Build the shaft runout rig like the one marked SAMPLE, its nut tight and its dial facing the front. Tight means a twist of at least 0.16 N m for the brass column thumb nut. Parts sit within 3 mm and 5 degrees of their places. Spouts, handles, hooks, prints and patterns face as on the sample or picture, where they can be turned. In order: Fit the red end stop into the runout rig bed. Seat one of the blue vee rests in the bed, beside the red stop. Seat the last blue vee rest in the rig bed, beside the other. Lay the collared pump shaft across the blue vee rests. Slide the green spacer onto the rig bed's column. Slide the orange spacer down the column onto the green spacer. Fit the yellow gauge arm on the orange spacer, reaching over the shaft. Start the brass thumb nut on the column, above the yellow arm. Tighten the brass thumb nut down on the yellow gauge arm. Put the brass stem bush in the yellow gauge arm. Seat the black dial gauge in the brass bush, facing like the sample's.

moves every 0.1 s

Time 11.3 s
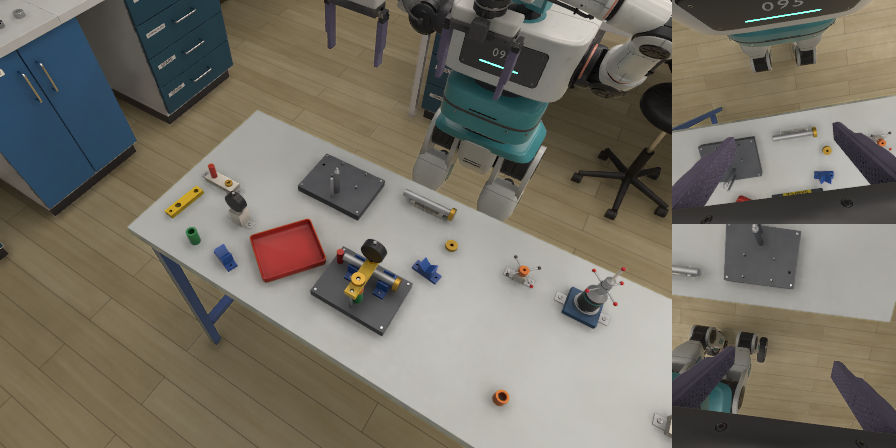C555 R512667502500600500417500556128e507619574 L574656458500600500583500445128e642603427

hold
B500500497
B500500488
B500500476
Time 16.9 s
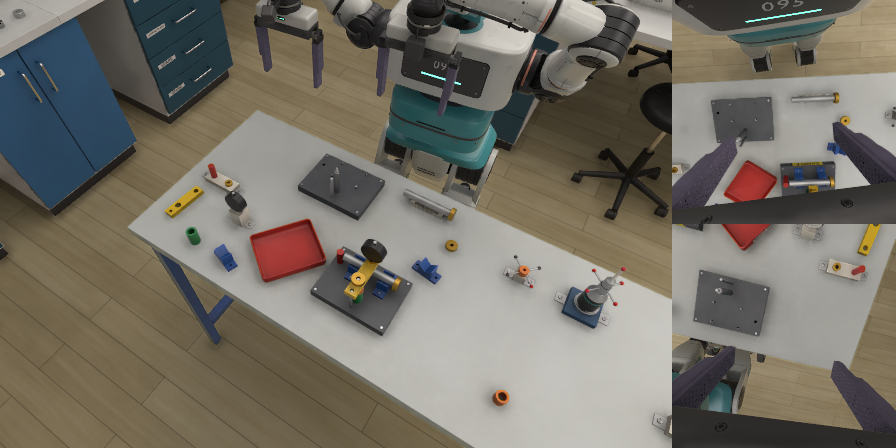C555 R474667480500600500411500546128e461619551 L541656443500600500589500455128e612603420

hold
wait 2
R499500500
R498500500499501500500
R495500501499502499500
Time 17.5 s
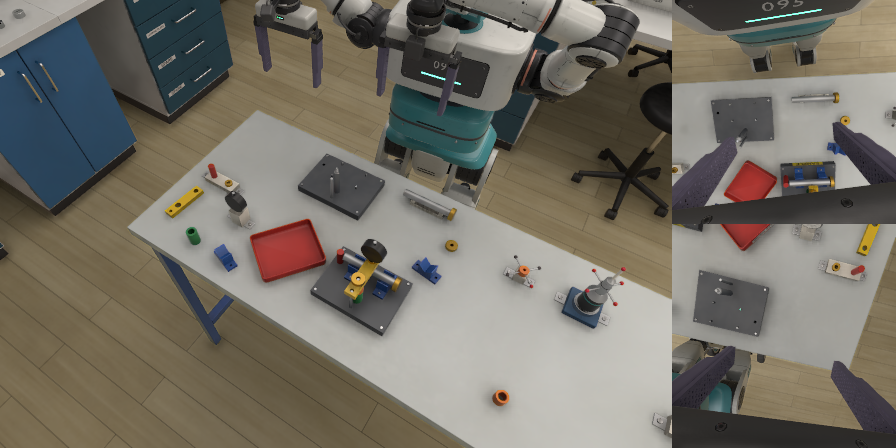C555 R474667480500600500411500546128e461620552 L541656443500600500589500455128e611603420

R492500502498503499500e500504506
R489500502498505498500e501505509
R488500503497506498500e500508510
R485500504496507498500e499511512
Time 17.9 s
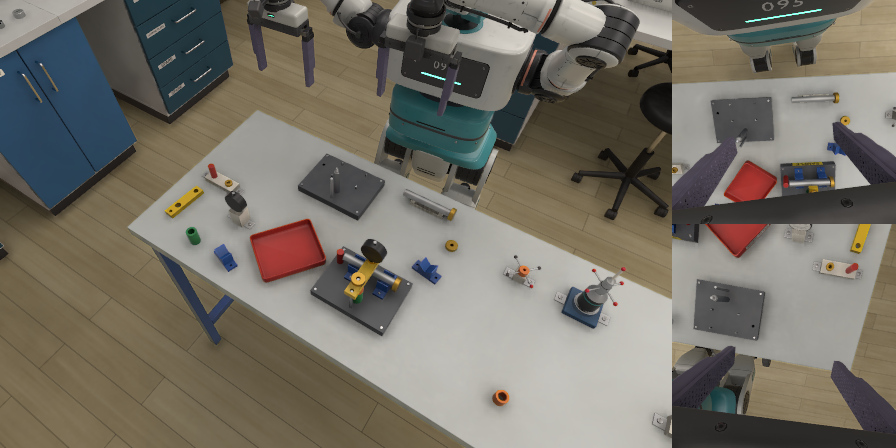C555 R470667481503600496415505552128e460623555 L541657443500600500589500455128e611603420

R483501504496507497500e499512513
R481503505496508496500e499514513
R480505505495508496500e498518513
R479507505495508496500e497520512
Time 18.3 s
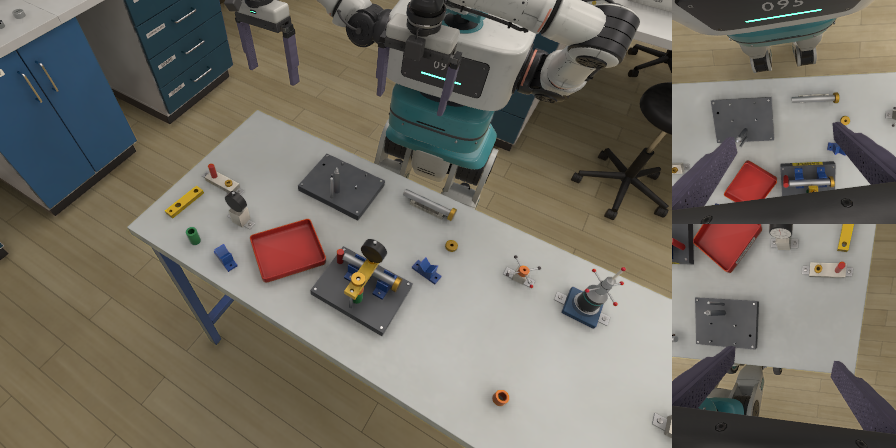C555 R462668483508599488422514561128e460630561 L541656443500600500589500455128e611603420

R479509504496508495500e497520510
R479511503496508494500e496522508
R480514502496508494500e495525507
R482516500496507493500e494525504
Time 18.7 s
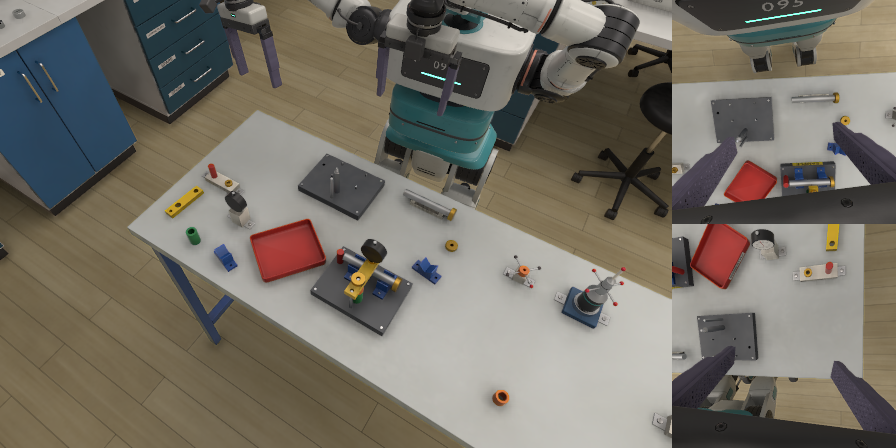C555 R453672484514597481430524568128e458640564 L541656443500600500589500455128e611603420

R483518497496506493500e493526500
R484520494497505494500e493526498
R487522491498503494500e492524494
R489523489499502494500e490522489
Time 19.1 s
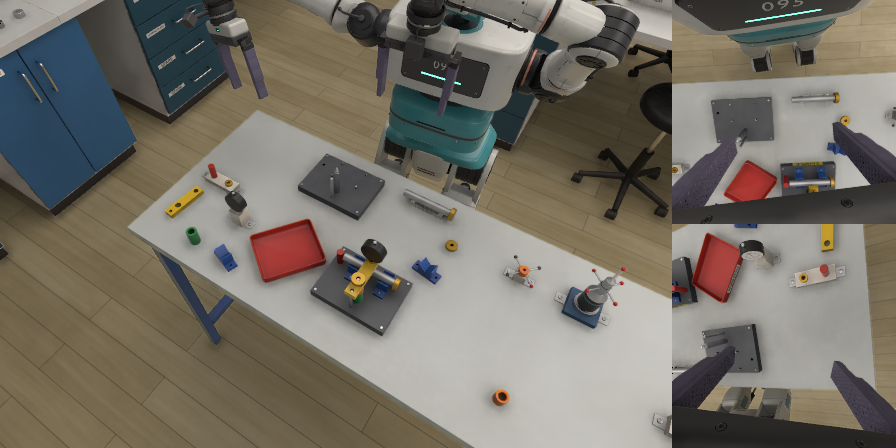C555 R446682482524593473440536572128e454651563 L541656443500600500589500455128e611603420

R491522486500501495500e489520484
R493521483501500497500
R494520481502499498500
R495518480502499499500e489514477
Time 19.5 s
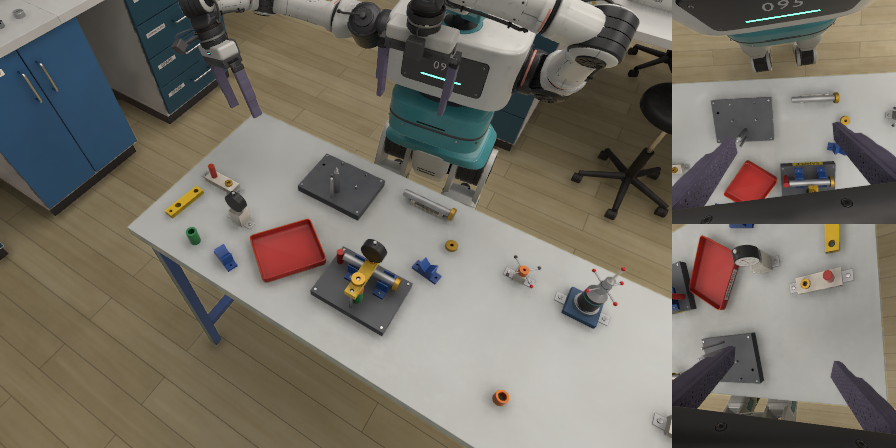C555 R442691474530592474442539572128e450659555 L541656443500600500589500455128e611603420

R496516479503498500500e492504478 Le500498499
R496514480504497501500e492497477 Le500501499
R494511478505497503500e492496474 Le500502501
R493509478505497505500e494495473
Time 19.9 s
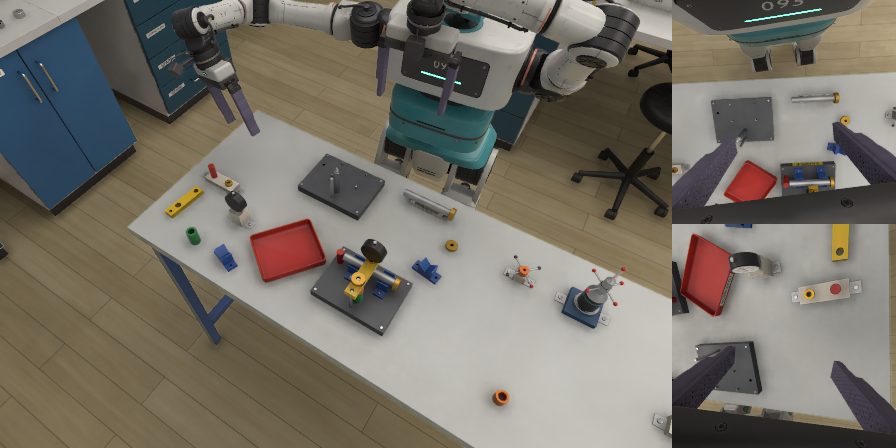C555 R440697466530593480439534572128e446660545 L541656443500600500589500455128e611603420

R493505483505498506500e495492477 Le500499500
R493503487505498506500e497489480
R490500488505498507500e498487481
R489499489505499508500e499486483
